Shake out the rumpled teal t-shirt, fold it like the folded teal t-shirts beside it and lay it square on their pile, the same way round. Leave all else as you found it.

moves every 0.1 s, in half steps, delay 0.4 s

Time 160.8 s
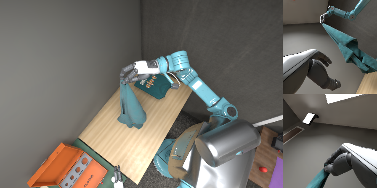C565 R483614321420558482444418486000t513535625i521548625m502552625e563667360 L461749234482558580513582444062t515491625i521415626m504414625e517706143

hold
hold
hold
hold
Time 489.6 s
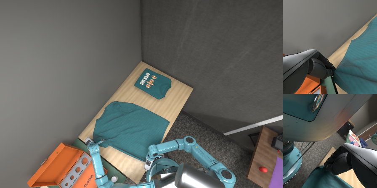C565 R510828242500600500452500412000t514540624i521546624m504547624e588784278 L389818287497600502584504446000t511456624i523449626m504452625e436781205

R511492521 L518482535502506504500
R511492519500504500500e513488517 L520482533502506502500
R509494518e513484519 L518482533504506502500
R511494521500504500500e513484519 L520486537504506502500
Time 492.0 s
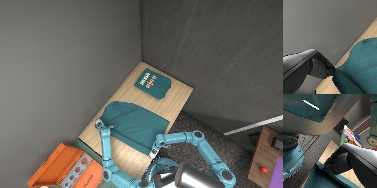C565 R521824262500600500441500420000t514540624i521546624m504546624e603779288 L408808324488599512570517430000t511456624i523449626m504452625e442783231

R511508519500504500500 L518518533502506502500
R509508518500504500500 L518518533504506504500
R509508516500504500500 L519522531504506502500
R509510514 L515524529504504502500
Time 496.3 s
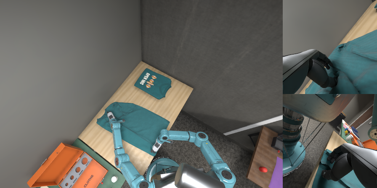C565 R528838274500600500433500426035t515522624i521572625m504572625e612785286 L421837350484596522557527422039t516482624i521428625m504428626e459789250

R517464529500518500500 L518466495496500498500
R528474547500528500500 L527480487492498494500
R532478554500532500500 L531484485492498494500
R532480554500532500500 L531486485492500494500
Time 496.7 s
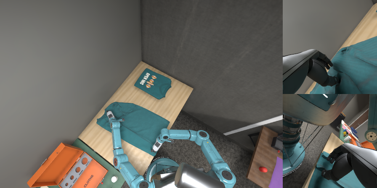C565 R529830275500600500433500426035t515522624i521572625m504572625e613780289 L422829350484596522557527422037t515480625i521428625m504428626e457787249

R532478554500532500500 L531486485492500494500
R532478554500532500500 L531486485492498494500
R532478554500532500500 L531484485492498496500
R532480554500532500500 L531486485492500496500
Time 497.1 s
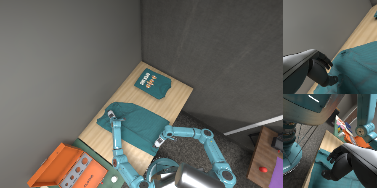C565 R533824283500600500421500438035t515522624i521572625m504572625e620777291 L427824348487597518558523422034t515478624i521428625m504428626e456788248

R532478554500532500500 L531486485492500494500
R530478551500532500500 L531486487492498494500
R530478553500532500500 L531484487492498494500
R532480554502532498500 L531486485492500494500
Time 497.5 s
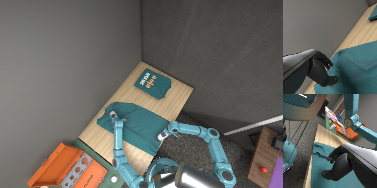C565 R540819295500600500409500459035t515522624i521572625m504572625e630775292 L433820345490599513560516421034t515478624i521428625m504428626e456788247

R532478554502532498500 L531486485492500494500
R532478552500532500500e528480501 L531486485492498494500
R532478554500532500500 L531484485492498496500
R526482545500526500500 L527486487492500496500
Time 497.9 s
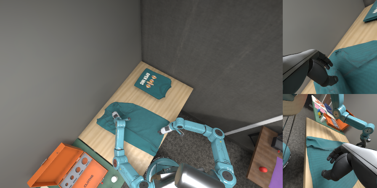C565 R547814306500600500402500482035t515522624i521572625m504572625e637772291 L440817342495600507561509421034t515478624i521428625m504428626e456788247

R513490525500514500500
hold
R500500500
hold
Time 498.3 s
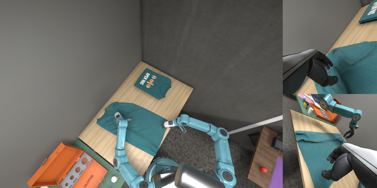C565 R553810318501600500400501506035t515522624i521572625m504572625e643768292 L447814338499600502562502421034t515478624i521428625m504428626e457789248

hold
hold
R500498500 L500498500
Re504506504 Le494504504
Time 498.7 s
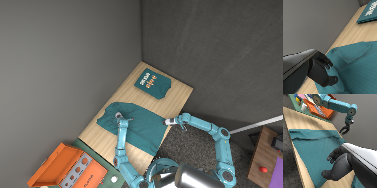C565 R555808321501600500401501512035t515522624i521572625m504572625e644768292 L449813337500600500561500421034t515478624i521428625m504428626e457789249

Re504512508 Le490514508
Re503518512 L500500500e489522512
Re503520514 Le491526514
Re503522514 Le491526516
Re503522514 L500500500e491526514
R500500500e501520514 Le493524514
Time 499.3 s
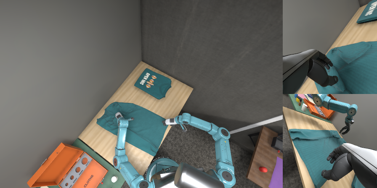C565 R555808321501600500401501512035t515522624i521572625m504572625e644769292 L449813337500600500561500421034t515478624i521428625m504428626e456790249

Re501516512 Le495520512
R500502500 L500502500
R500500500 L500500500
hold
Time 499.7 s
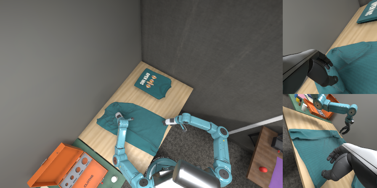C565 R555808321501600500401501512035t515522624i521572625m504572625e645774296 L449813337500600500561500421034t515478624i521428625m504428626e454796252

hold
hold
R502520510500506500500 L503518518500512500500t500497500i500503500m500503499
R505540522500512500500t500508499i500495499m500498500 L508532536500524500500t501491498i499505499m500504499
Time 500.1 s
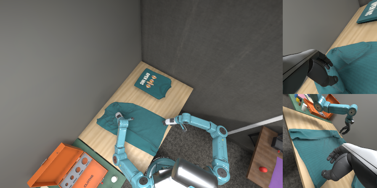C565 R555808321501600500401501512035t515522624i521572625m504572625e645775297 L449813337500600500561500421034t515478624i521428625m504428626e454798253

R509548528500514500500t500501500i500498500 L510538545500528500500t500499500i500501500m500502500
R509548528500514502500t500507499i500495499m500498499 L510536545500530500500t500495499i500503500m500502500
R507546526502514500500t501515497i500490498m500494499 L508534542500530500500t501484496i500510498m500506499
R507546526502516500500t500498501i500502501m500500501 L508536542502530500500t500499500i500501500m500501500
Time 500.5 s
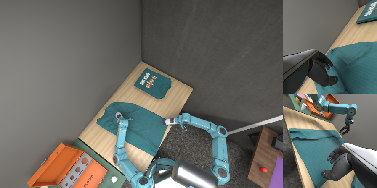C565 R555810322501600500401501514035t515522624i521572625m504572625e645776297 L449814339500600500559500419033t515477624i521429625m504429625e454798254

R505546526500514500500i500505501m500501501 L508538542502530500500t500506502i500497501m500499501
R507548526500514500500 L508536542500530500500m500497501
R507546526500514502500 L510536545500530500500
R507544524500514502500 L508532540502526500500
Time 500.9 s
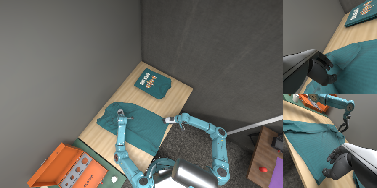C565 R557820328500600500403500524021t515530623i521565624m504569624e645781295 L451822348500600499540499408020t516469623i521435624m504433625e456797257

R503526514 L507520524502516500500
hold
R500500500 L500500500
hold
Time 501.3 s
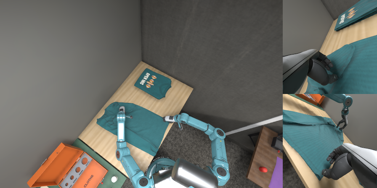C565 R558830333500600500406500534030t515524625i521570625m504570625e645785293 L453830357500600499518499402027t515474625i521432625m504432626e460794263

R500502500 L500502500
R500508500 L498510502
R500518500 L498518504
R502524502 L498522504
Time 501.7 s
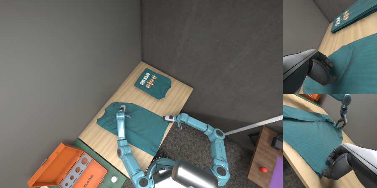C565 R559833335499600500407499537031t515524625i521570625m504570625e644787293 L454833360500600500511500401027t515474625i521432625m504432626e462793265

R502524502 L498522504
R502522502 L498522504
R500520502 L498522502
R500514502 L500514502
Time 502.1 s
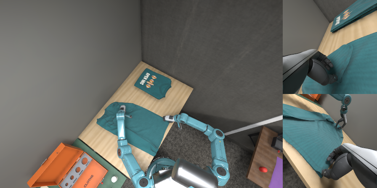C565 R559835335499600500407500537031t515524625i521570625m504570625e644788292 L453835361500600500511500401027t515474625i521432625m504432626e463793266

L500506500
hold
Lt499501500i500499500
Rt500505500i500498500m500497500 Lt500495500i500502500m500503500
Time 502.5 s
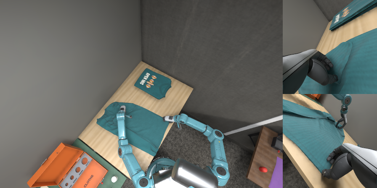C565 R559840336499600500407500537031t515524625i521570625m504570625e644790292 L453839362500600500511500401027t515474625i521432625m504432625e464793266

Rt500507500i500496500m500495500 Lt500493500i500505500m500505500
Lm500505500
Rt500506499i500496500m500495500 Lt500494500i500505500m500505500
Rt500506499i500496500m500495500 Lt500494500i500505500m500505500
Rt500505500i500496500m500495500 Lt500494500i500505500m500505500
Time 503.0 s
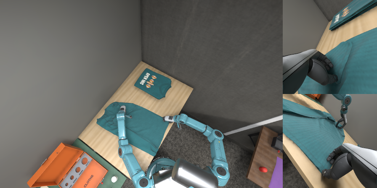C565 R559840336499600500407500537029t515525625i521569625m504568625e643790292 L453839362500600500511500401025t515473625i521433625m504433625e464793266

Ri500496500m500495500 Lt500493499i500506500m500505500
Rt500504500i500495500m500495500 Lt500493499i500506500m500505500
Rt500505500i500495500m500495500 Lt500493500i500506500m500506500
Rt500505500i500495500m500494500 Lt500494500i500507500m500506500
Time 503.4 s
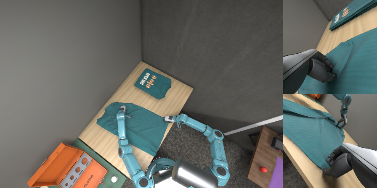C565 R559840336499600500407499537017t515531624i521564625m504562625e643790292 L453839362500600500511500401013t515467625i521439626m504439625e464793266

Rt500505500i500495500m500494500 Lt500493499i500508499m500506499
Rt500506500i500494500m500494500 Li500509498m500506499
Rt500506500i500494500m500494500 Lt500495498i499506498m500503499
Rt500502499i500493499m500494499 Lt502479492i498515494m500507496
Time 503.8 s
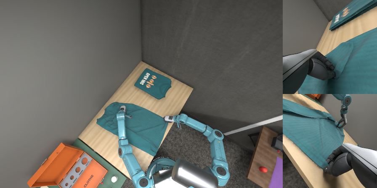C565 R559840336499600500407499537007t515535625i521559625m504556626e643790292 L453839362500600500511500401002t515462625i521444626m504445626e464793267

Ri500492498m500497498 Lt504464483i496524489m501512493
Rt501514496i499492497m501494497 Lt506454474i496531483m501515491
Rt503530488i498483492m501490494 Lt506455474
Rt506543478i497475486m502485492
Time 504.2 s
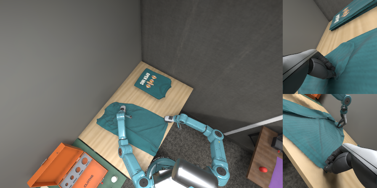C565 R559840336499600500407499537001t515537626i521555627m504552627e643790292 L453839362500600500511500401000t515462626i522447626m504448626e464793267

Rt507546474i497471484m502483490
Li496531483
hold
hold
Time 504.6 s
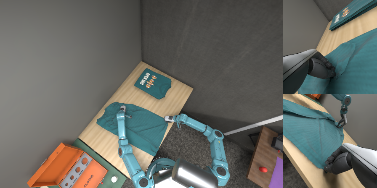C565 R559840336499600500407499537000t514537625i520552626m503551626e643790292 L453839362500600500511500401000t515461625i522448626m505450625e464793267

hold
R502500498 L498496498
R500492496 L496488496
R498484496 L494482496
R498478496 L496478498
R498478496 L496476498
R498482498 L496480498
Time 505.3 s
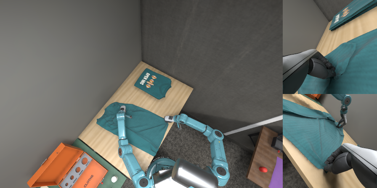C565 R559839336499600500407499537000t515538625i522552626m504551627e644789292 L453839362500600500511500401000t515460625i522448626m504451625e463793266

R498490498 L496488498
hold
hold
hold
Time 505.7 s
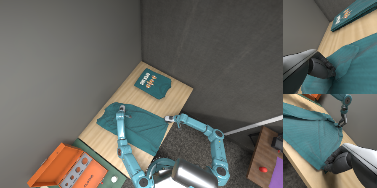C565 R558836335499600500407499537000t515538625i522552626m504551627e644788292 L452835361500600500511500401000t515460625i522448626m504452624e462793266

hold
L504508502
R500500500 L506516504
L504522504
L504520504500502500500
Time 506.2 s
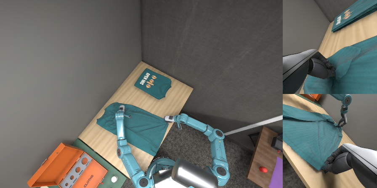C565 R558834335499600500407499537000t515538625i522552626m504551627e644788292 L451833361500600500511500401000t515460625i522448626m504452624e462792266

L504520504
L506518504
L504512502
hold
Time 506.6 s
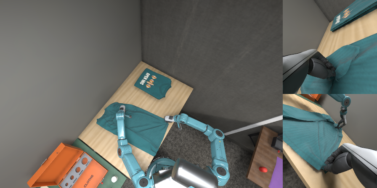C565 R558834335499600500407499537000t515538625i522552626m504551627e644788292 L452837361500600500511500401000t515460625i522448626m504452624e463793266

hold
hold
Lt505461479i497526487m500507495
Lt502483492i498508496m500495499
Lt501508499i499488499m500485501
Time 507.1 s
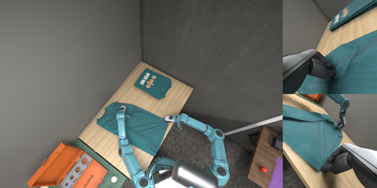C565 R558834335499600500407499537000t515538625i522552626m504551627e644788292 L453839362500600500511500401000t515460625i522448626m504452624e464793267

L500504500t501517499i500482500m500480502
Lt501520500i500481499m501480502
Lt500518500i501485499m501490501
Lt500512499i501490498m501495500
hold
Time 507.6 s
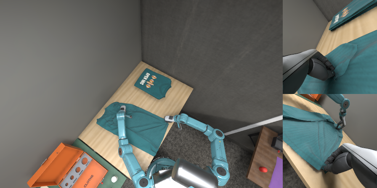C565 R558834335499600500407499537000t515538625i522552626m504551627e644788292 L453839362500600500510500401003t515461624i521443625m504443624e464793267

Lt500497500i500497500m500499500
Lt501481498i499508500m500504499
Lt503467492i499519497m500509497
Lt504459483i499527493m500513495
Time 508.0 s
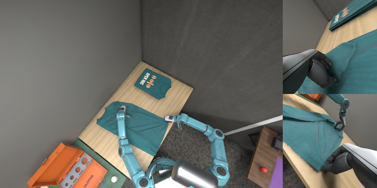C565 R558834335499600500407499537000t515538625i522552626m504551627e644788292 L453839362500600500511500401039t515481623i521425624m505430625e464793267

Lt503474489i499518495m500510497
L500498500t501491497i500508498m500505500
L498482502500496500500t500498501i500505500m500501502
L494462504500490500500t499504503i500502501m500499502
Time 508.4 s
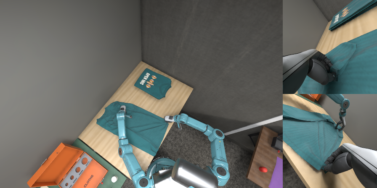C565 R558834335499600500407499537000t515538625i522552626m504551627e644788292 L453840362500600500511500401007t517458619i521437622m505435623e464793267

L492448504500488500500t499507504i500500501
L492446502500490500500m500500501
L494446504500490500500t499506503i500498501
L494448504500490500500t499512503m500497502
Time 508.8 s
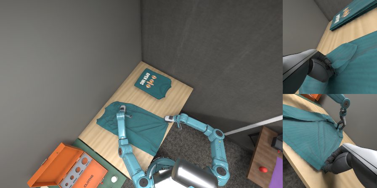C565 R558834335499600500407499537000t515538625i522552626m504551627e644788292 L453837362500600500513500401000t517453619i521439623m504440623e464793267

L496464502500492500500t499516502i500493501m500491501
Lt500514501i500493501m500491501
hold
hold
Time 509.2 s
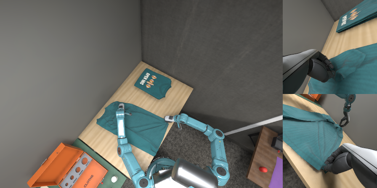C565 R558834335499600500407499537000t515538625i522552626m504551627e644788292 L451826363500600500521500402007t516461623i521438625m504440624e463789268

L500500500
hold
L498500498
R496500498 L496500494 B501499499
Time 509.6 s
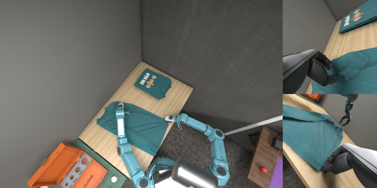C565 R558834335499600500407499537000t515538625i522552626m504551627e644788292 L451822363500600500523500403030t515476624i521431626m504431626e463788269

R492500494500498500500 L490500490500498500500 B503499497
R489500487 L487500483 B505498495
R483502485500498500500 L481500477500498500500 B507497494
R479500481500496500500 L475500469500496500500 B508496493
R477500479 L472502465500496500500 B509496491
R473500477500496500500 L470502459500496500500 B510495489
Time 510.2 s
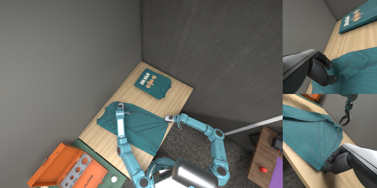C565 R558834335499600500407499537000t515538625i522552626m504551627e645788293 L450822363500600500523500403031t515476624i521431626m504430626e462789269

R469500475500494500500 L466500454500496500500 B512494489
R467500472500494500500 L462500452498494500500 B513494488
R465500468500494500500 L460500450498494500500 B513494487
R466500466 L458500448500494500500 B513494487
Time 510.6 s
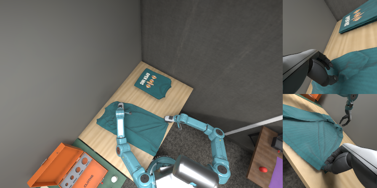C565 R558834334499600500407499538000t515538625i522552626m504551627e646789296 L450822363500600501523501403031t515476624i521431626m504430626e460793269

R465500468500496500500 L458500446500494500500 B514494487
R463500468498494500500 L458502446500494498500 B514493486
R463500470498494500500 L458502448498494500500 B514493486
R465500468500494500500 L460498450498496500500 B513494487
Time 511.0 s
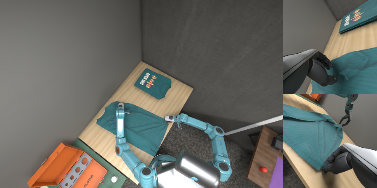C565 R558834335499600500407499537000t515538625i522552626m504551627e647790298 L451822363500600500523500403031t515476624i521431626m504430626e458795270

R467500470500494500500 L462500452500496500500 B513494488
R469500473500494500500 L464502454500496500500 B512495489
R473500475 L470500459500494500500 B511495490
R475500479500496500500 L472500465 B509496491
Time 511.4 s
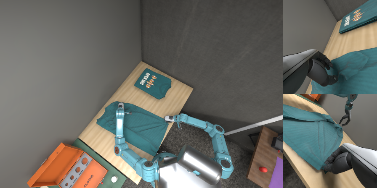C565 R558834335499600499407500538000t515538625i522552626m504551627e649792302 L451823363500600500523500403031t515476624i521431626m504430626e456797270

R479500481 L475500469500496500500 B508496492
R485500485500498500500 L479500475 B506497494
R488500489500498500500 L487498481 B505498495
R490500492 L491500488 B503499497
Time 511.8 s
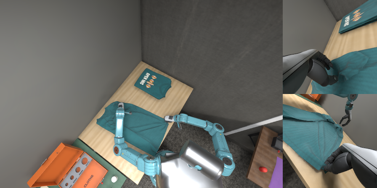C565 R558834335499600500407500537000t515538625i522552626m504551627e650793305 L451823363500600500523500403031t515476624i521431626m504430626e454796270

hold
hold
L500498500
hold
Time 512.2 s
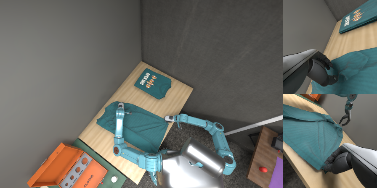C565 R558834335499600500407499537000t515538625i522552626m504551627e650794307 L451822363500600501523501403031t515476624i521431626m504430626e454796270

hold
R500500500
hold
hold
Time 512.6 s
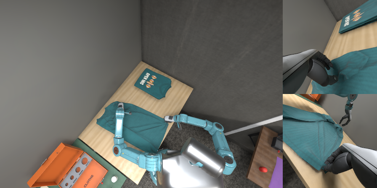C565 R558834335499600500407500537000t515538625i522552626m504551627e650794307 L450822363500600500523500403031t515476624i521431626m504430626e454796270

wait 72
L502512500t500502500i500497500m500497500
L502526502
L504532502
L504530502
L504530502
L502530502
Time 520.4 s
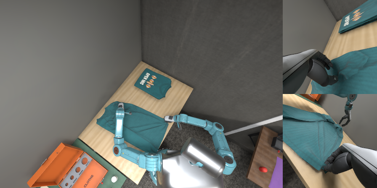C565 R558834335499600500407500537000t515538625i522551626m504551627e650794307 L451824363500600500523500403033t515477624i521429626m504429626e454796270

L502530502
L504528502
L502518502
hold
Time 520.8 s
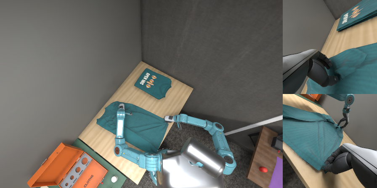C565 R558834335499600500407500537000t515538625i522551626m504551627e650794307 L451831363500600500523500403035t515478624i521428626m504428626e455798269

hold
hold
hold
hold
